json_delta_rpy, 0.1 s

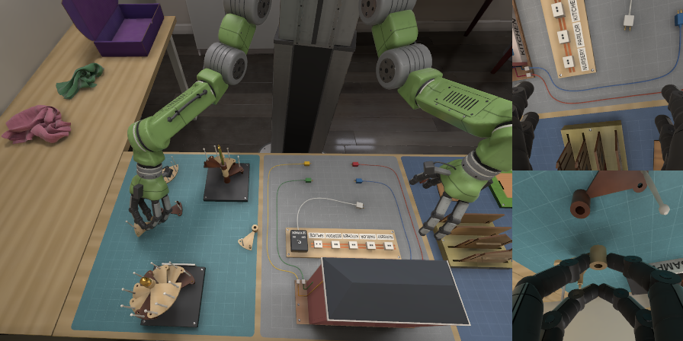R 608 -350 64, 56 -6 -83, 10 99 -1, 12, tips 18 -13 146, 18 15 146, -18 6 146, -18 -5 146. L 439 347 139, 13 -16 -98, -99 -1 -13, 126, tips 18 74 147, 18 -74 147, -18 -74 147, -18 74 147. Base. Camera 794 17 734, -52 -15 -84, -23 97 -3

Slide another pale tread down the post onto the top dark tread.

{"right": {"position": {"x": -9.3, "y": 14.7, "z": 16.0}, "rotation": {"roll": -0.2, "pitch": -0.1, "yaw": -1.3}, "grip": 0.00}}
